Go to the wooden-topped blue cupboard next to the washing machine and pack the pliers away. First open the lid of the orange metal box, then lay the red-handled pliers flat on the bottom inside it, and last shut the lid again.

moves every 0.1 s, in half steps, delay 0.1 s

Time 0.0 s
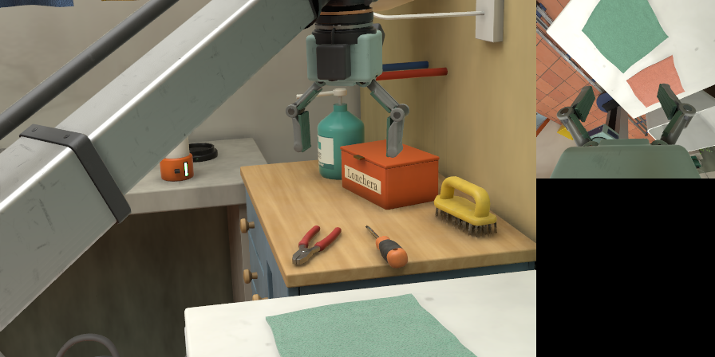C515 R522550462500600501591500460096e507504445

hold
R496502502501490497500
R488506503503476497494
R479510507506456493500
R469514509509436490491
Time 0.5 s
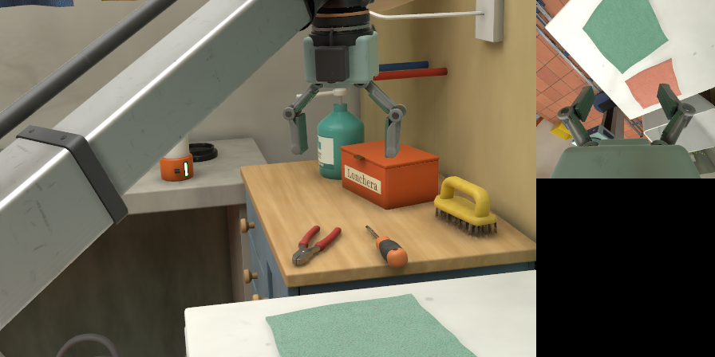C515 R521550462502600502595499467092e505504444

R463516511511422485500
R459518511511414485496
R457518511510412483500
R460520512510412483496
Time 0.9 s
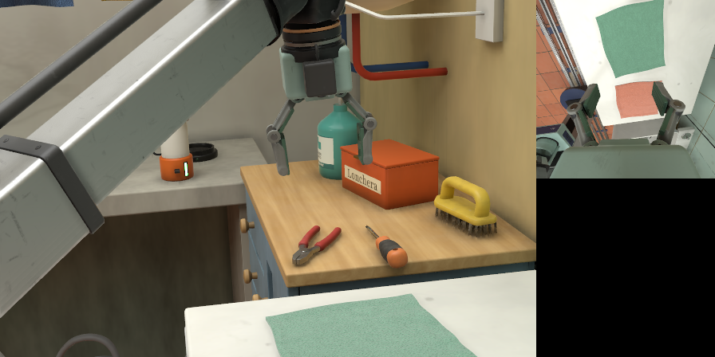C515 R515553464507599510599492513083e497507442

R458518513511412480500
R458520513509412481497
R457518511508412477500
R457520511507412475496
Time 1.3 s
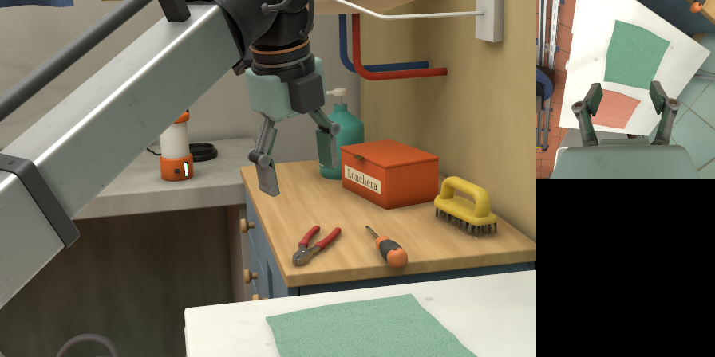C515 R508557466510597521577479560075e488512437

R457518511508414473500
R458520513507414471496
R460518512506416467500
R458520513505416465496
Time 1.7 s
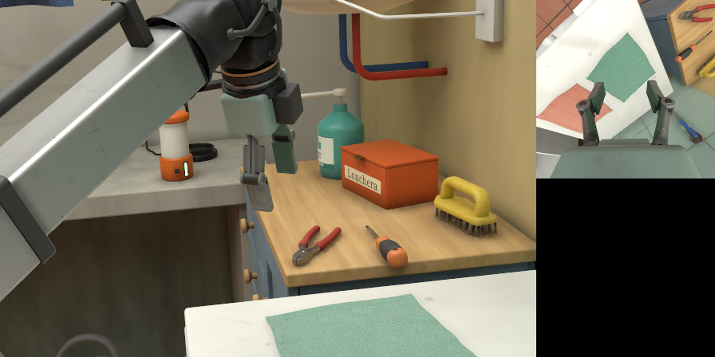C515 R501559468512595530539468586067e480516433

R457520511504418464500
R457520511504418462497
R459518511503418460500
R460518512504420457496
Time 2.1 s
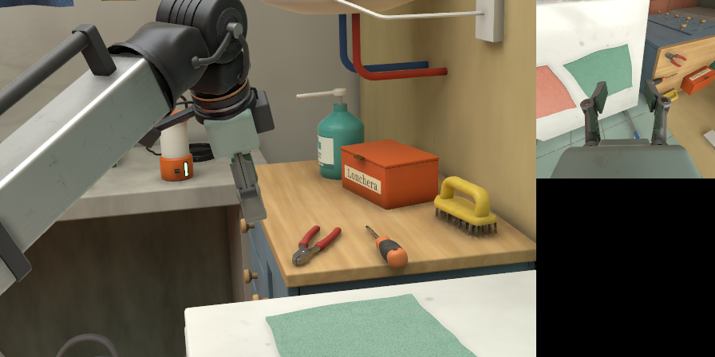C515 R494563470515591539486463592060e471522430

R458518513503420455500
R458520513502422452496
R457518511501424450500
R459518511500426448496
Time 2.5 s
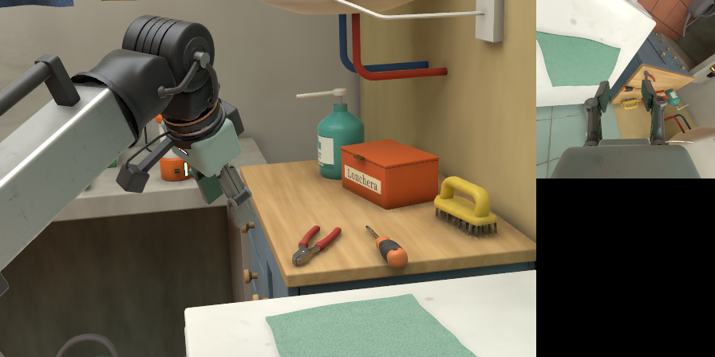C515 R486566472517586549436472572051e463528426

R457518511500426448500
R457518511501426445496
R457518511500428444500
R457518511500430442497
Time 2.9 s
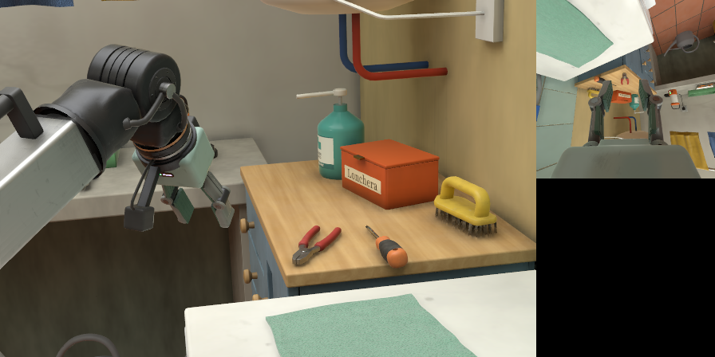C515 R479569474520580557406498535043e455534423

R458518513497432441500
R458520513498434438496
R459518511497436436500
R459518511497438434496
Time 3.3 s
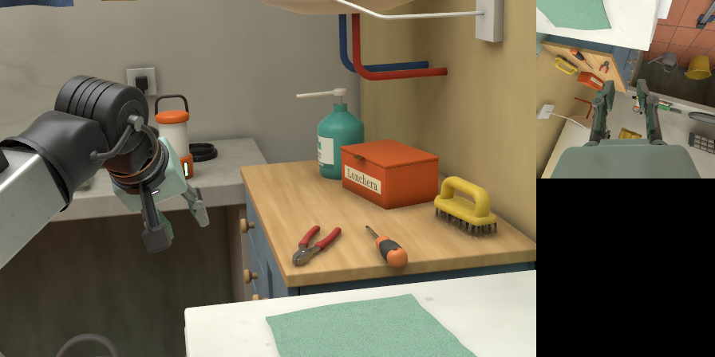C515 R472573476521573565405532495036e447541420

R457518511496438432500
R458518513498440432496
R459518511498440432500
R459516511498442432500
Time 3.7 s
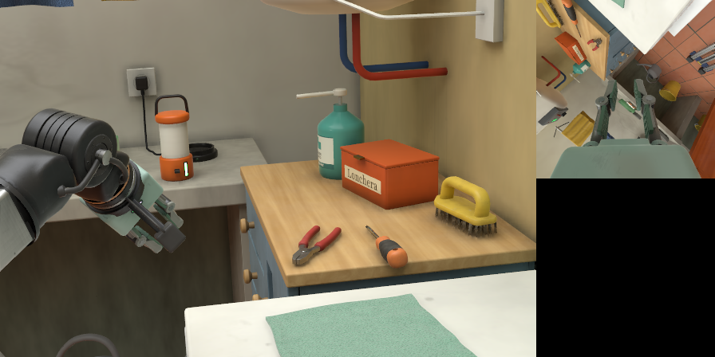C515 R464576478523565572434565463028e439548417

R463516509499448440500
R469514509499458451500
R481510506500472468500
R490504502499486483500
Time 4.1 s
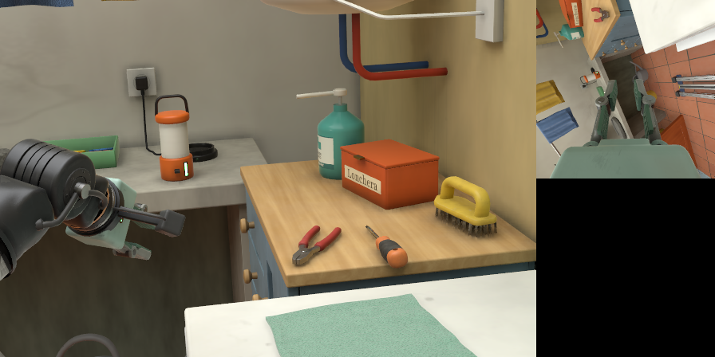C515 R457579480522557579480582447028e434554414

hold
hold
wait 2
B502500499
B506500497
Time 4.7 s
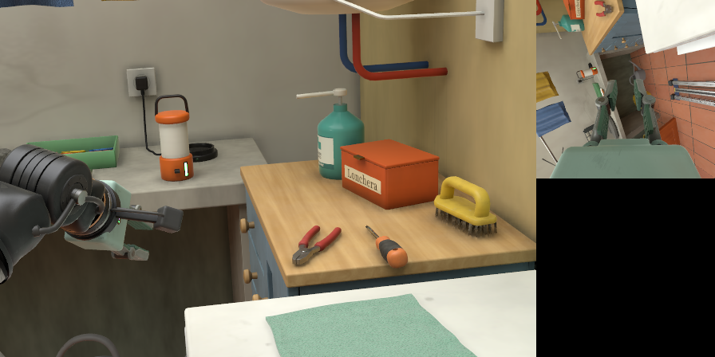C515 R456579480521556580485583446028e433555414

B510500495
B515500493
B519500491
R499500503 B523500489
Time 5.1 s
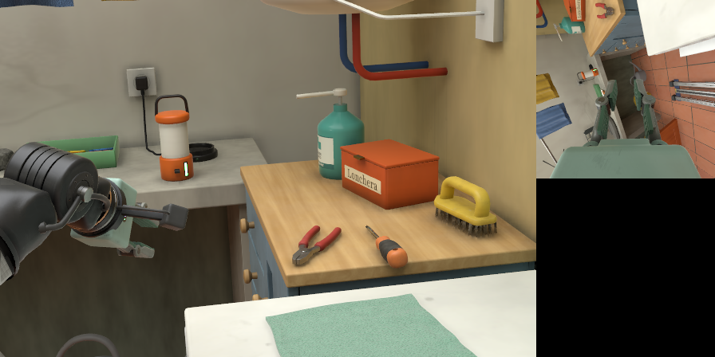C515 R458579483522556580485583446028e434555417

B526501487
B530501486
B535501484
B539502482
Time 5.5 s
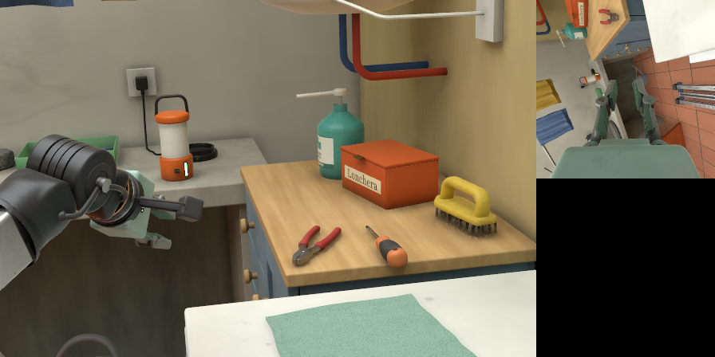C515 R463579491525556579483583447028e437555425

B542503480
B545504479
B549504477
B553505476
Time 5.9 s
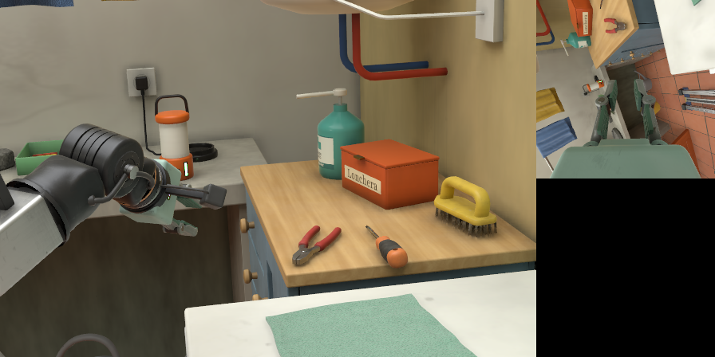C515 R471579502530556577480583448028e441555439

B556507474
B559509473
B561510472
B564512471
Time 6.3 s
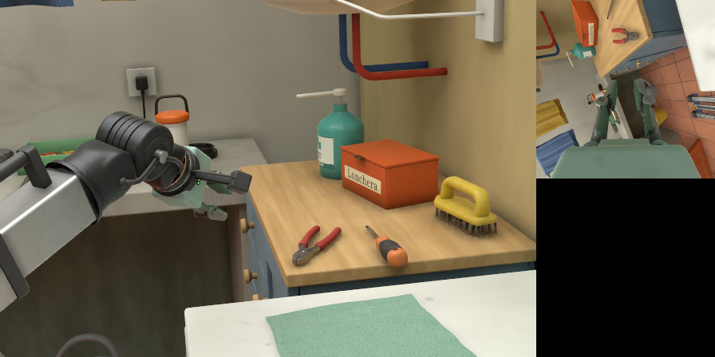C515 R480579515535556575476583449028e446555456

B566514470
B569515469
B570517468
B571520467
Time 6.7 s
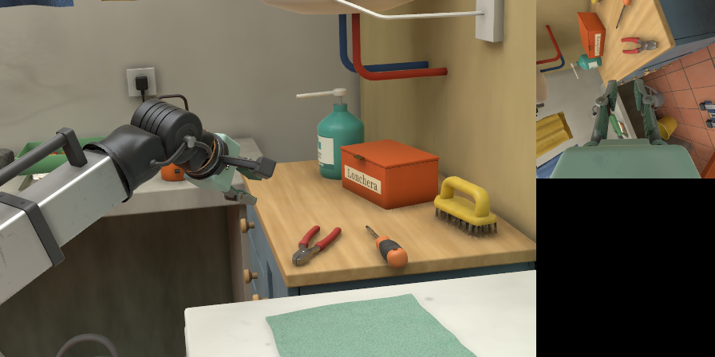C515 R490579532541556572472583452028e452555477

B572522467
B573524466
B574526466
B573528466
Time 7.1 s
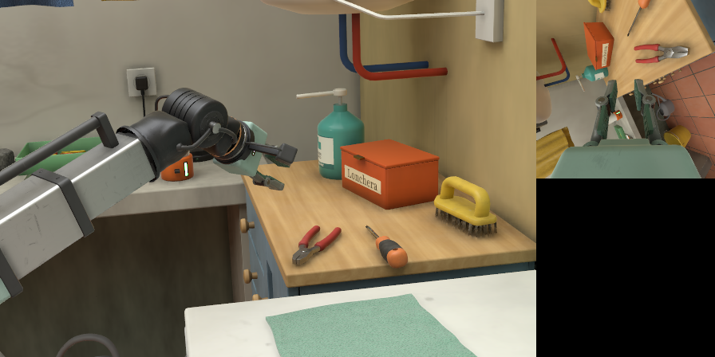C515 R501579550548556568468583454028e457555498

B573530466
B572531465
B571533465
B569535466
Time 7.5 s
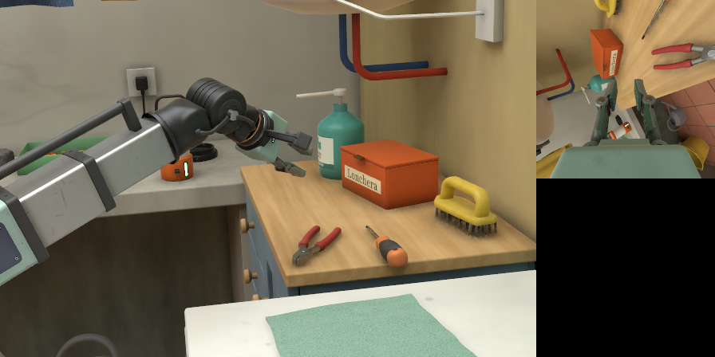C515 R512579570555556562463583458028e461555521

B567537467
B566537467
B564538468
B561539468
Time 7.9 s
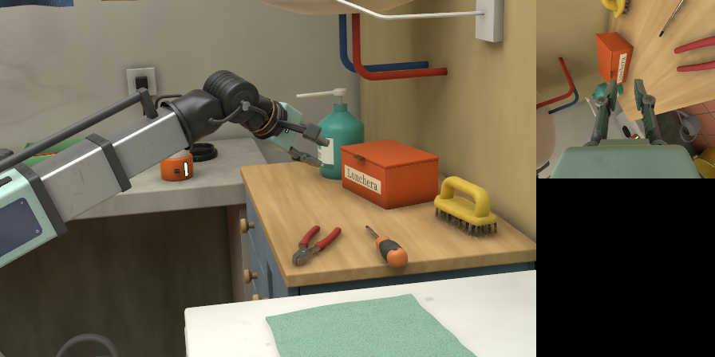C515 R519579585561556556459583462028e464555541

B558539469
B555538470
B552538471
B550538472
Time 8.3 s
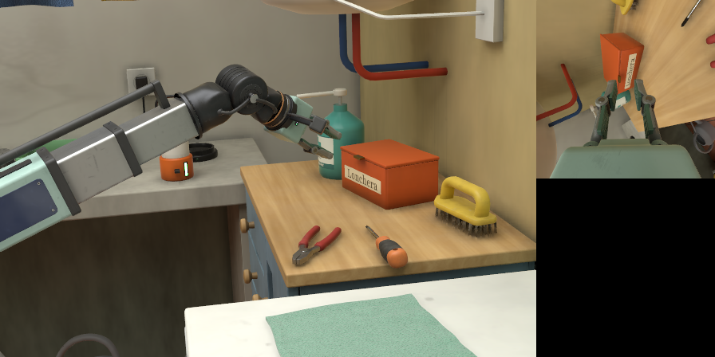C515 R525579598566556551456583466028e466555560

B547538473
B543537475
B540534476
B537532477
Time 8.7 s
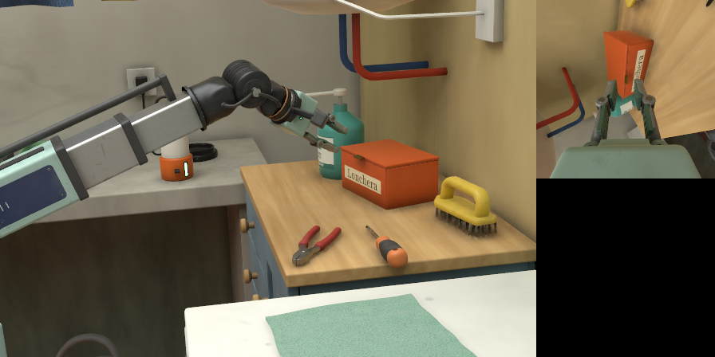C515 R529579609569556545453583470028e467555575

B533531479
B529530481
B527527483
B524524484
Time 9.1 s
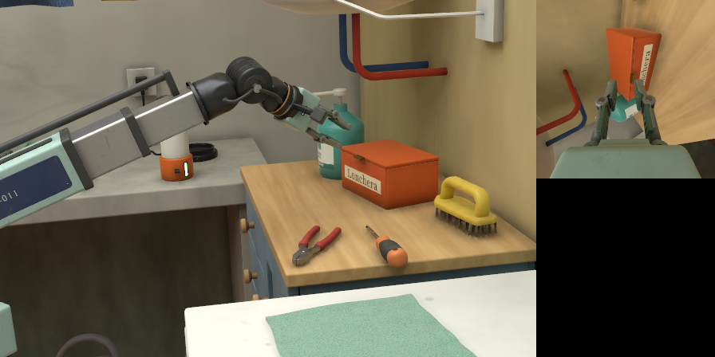C515 R531579615572556541451583472028e467555586

B521522486
B518519487
B515516489
B512513491
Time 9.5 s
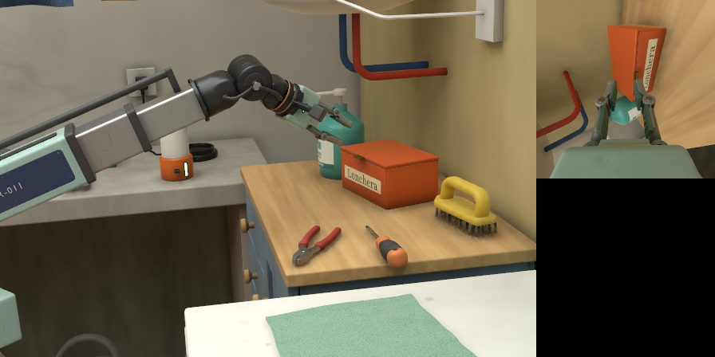C515 R533579620574556538450583475028e467555593

B509510494
B506508496
hold
hold
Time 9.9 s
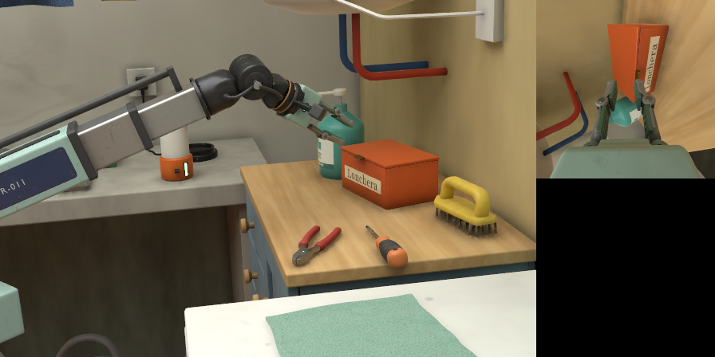C515 R533579622575556536450583476028e467555597

hold
hold
hold
hold
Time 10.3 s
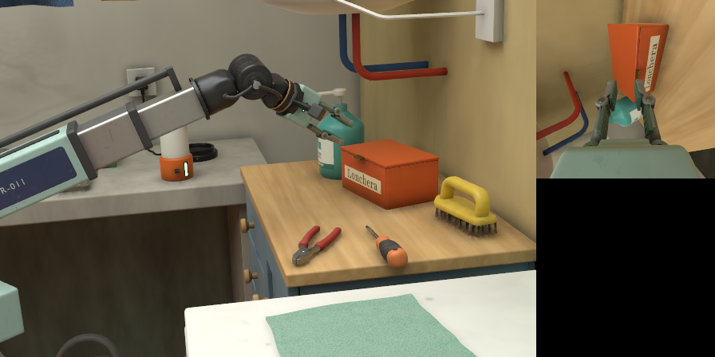C515 R533579622575556536450583476028e467555597

R507520511500502500500
R516542522500506500500
R530566537500508500500
R537576542500510500500
R543566535
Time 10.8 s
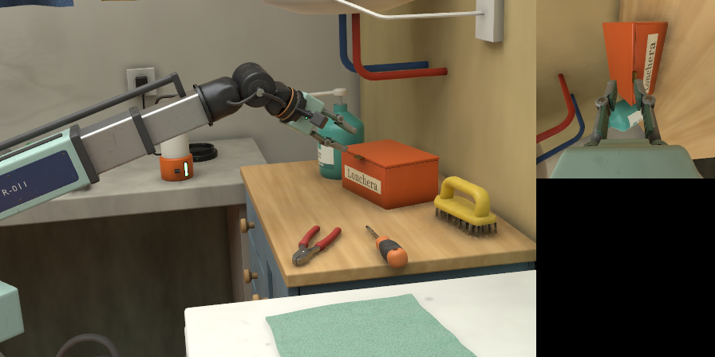C515 R535585626576556534449583477028e469560600

R540546526
R529510514
R515480507
R509456505
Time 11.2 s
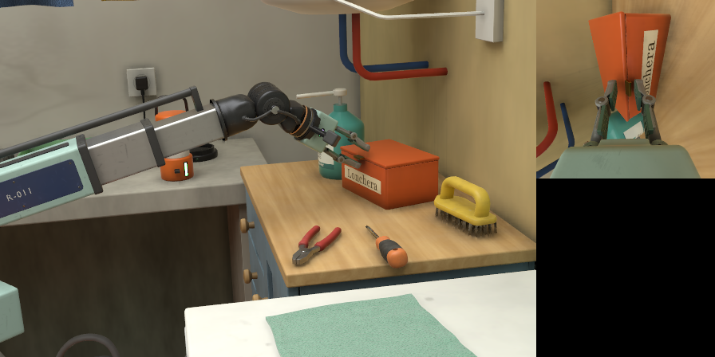C515 R542594631577556532448583479028e475567606

R513442504501500498497
R526426511
R539414515501500496500
R554406522501500496500
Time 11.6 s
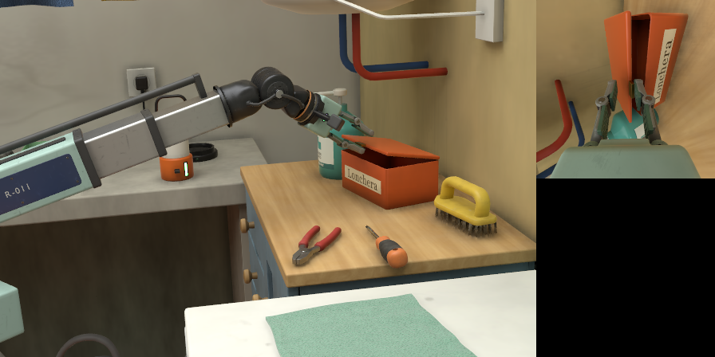C515 R544585632577555532449583479025e477560607

R565410528502500494508
R576418531
R585432536502500494515
R594448540
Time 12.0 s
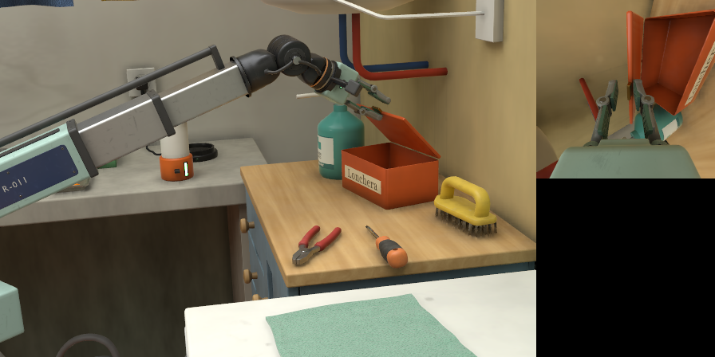C515 R555569636578553532451585480025e488547611

R598462541502500494506
R589478538
R572490530
R542496518
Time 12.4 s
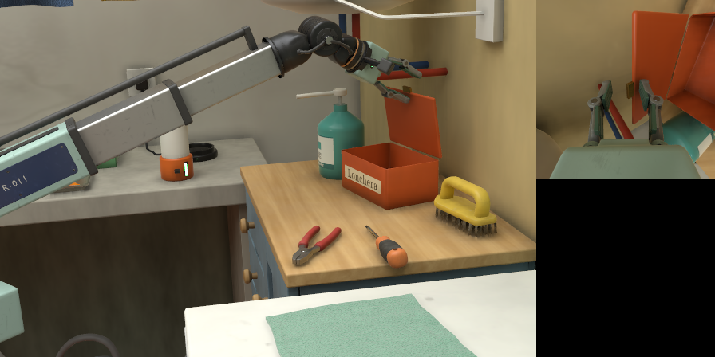C515 R569562642579551533453586480044e503540618

hold
R504500501
hold
hold
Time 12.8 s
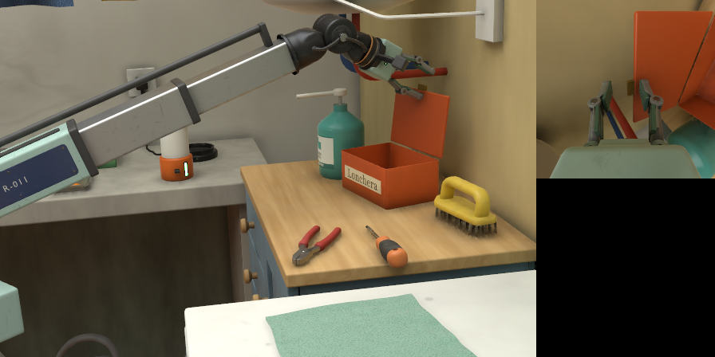C515 R577561645580551533453586480044e509540620

R486500485501502503500
R468502468502504507505
R445510442501510515500
R430520424499514521507
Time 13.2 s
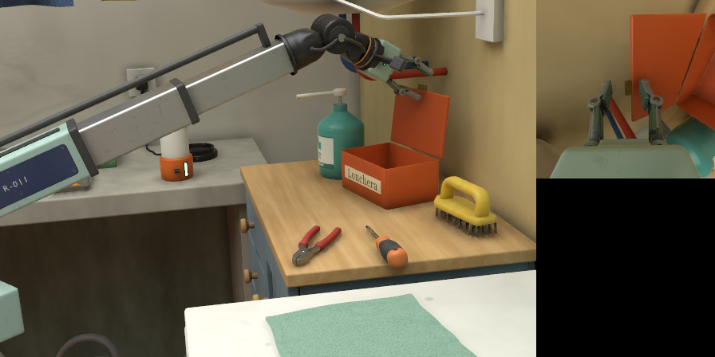C515 R575561643579551532452586481044e507540618

R424532410499520529500
R424542404499522534503
R428548400500524538500
R428550400500524538500
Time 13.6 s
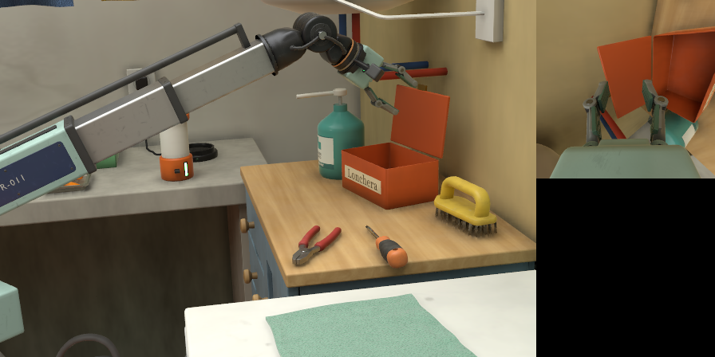C515 R562566629574563525438577487054e498539609

R428550398500526540500
R428550400498526539505
R429550401498526539500
R429550401498526537500
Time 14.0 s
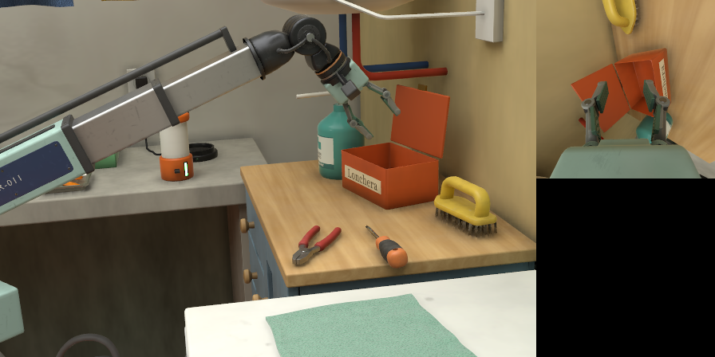C515 R550574611560579515421561498060e493539599

R429550401500526538500
R428550400500524540505
R427548402500524540500
R427548402500524540500
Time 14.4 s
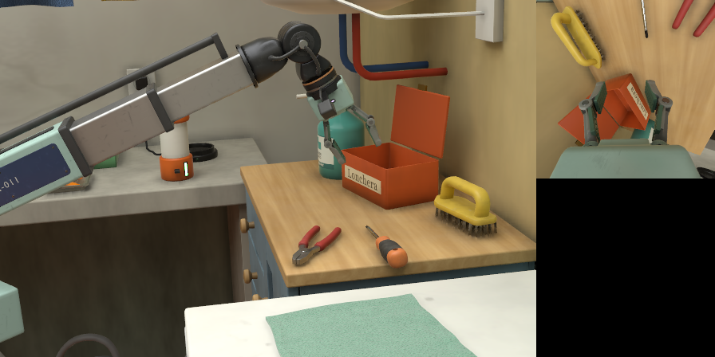C515 R537583594542590507410542511065e490541587

R428548400500526538503
R429548403500524538504
R435544411499522535500
R443538422498520531500
